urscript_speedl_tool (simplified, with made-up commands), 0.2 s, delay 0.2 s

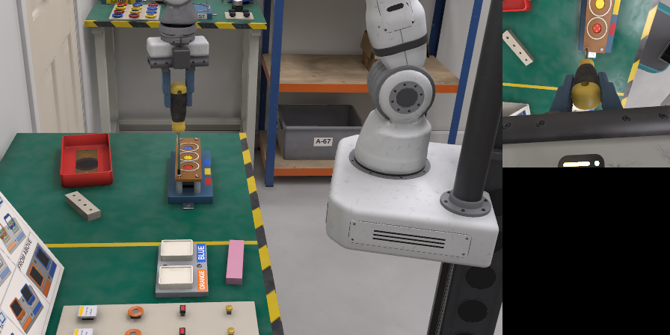R -126 462 1201, -1 100 0, 96 1 27, 31. Base. Camera 691, 2 45 89, 100 -4 0

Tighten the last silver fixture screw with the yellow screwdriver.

speedl(in_tool([0.006, -0.004, 0.000, 0.00, 0.00, 2.18]), a=5)
rq_move(254)
set_base([0.000, 0.000, 0.00])
